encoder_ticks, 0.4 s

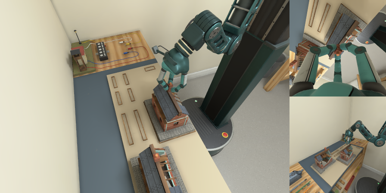R joints -16 7 127 -15 -88 -162, 458 76 234, 13 2 -99, -98 13 -13, 14, tips 0 -13 152, 14 8 152, -14 8 152. Torso joints 799. Base. Camera 707 403 705, -24 -55 -80, -90 44 -4
1866,2126,3489,1874,1046,207,14,0,-13,152,14,8,152,-14,8,152,799,0,0,2048

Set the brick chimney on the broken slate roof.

1918,2124,3478,1892,1014,169,0,0,-11,151,5,6,148,-5,5,148,799,0,0,2048
